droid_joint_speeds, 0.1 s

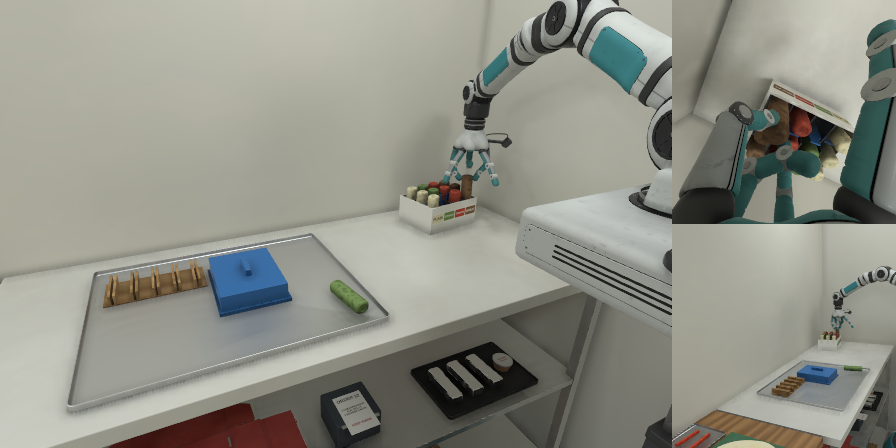R joints 16 57 62 0 60 -87, 724 -196 1015, 0 0 -100, 33 94 0, 93, tips 0 -22 145, 111 -36 130, 69 95 129, -14 20 147, 20 6 93. Torso joints 809. Base. Camera -224 679 1375, 84 -38 -39, -41 -91 0

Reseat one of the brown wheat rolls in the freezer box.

[0.00, -0.23, -0.07, 0.00, 0.31, 0.00, 0.50, 0.000, 0.000, 0.000, 0.000, 0.000, 0.000, 0.000, 0.000, 0.000, 0.000, 0.000, 0.000, 0.000, 0.000, 0.000, 0.000, 0.000, 0.000, 0.00]
